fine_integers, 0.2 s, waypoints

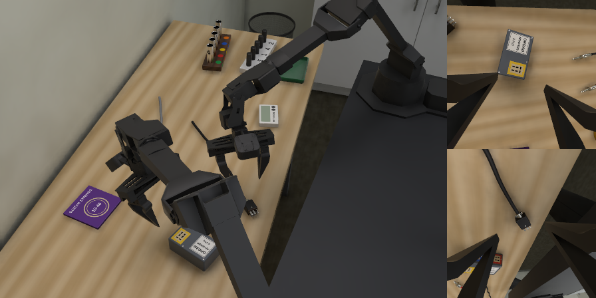R 326 -7 81, -25 22 -94, -81 -58 8, 66. L 433 176 107, -39 15 -91, 24 97 6, 66. Camera 57 745 929, 29 -67 -69, -92 -40 0
32637,-706,8109,-26718,13996,5017,6600,43326,17574,10711,-3188,-26994,-1482,6600

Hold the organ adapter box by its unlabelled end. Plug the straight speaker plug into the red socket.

31822,-197,6474,-27445,11902,5100,6600,42722,16735,8791,-3416,-26759,-1481,6600
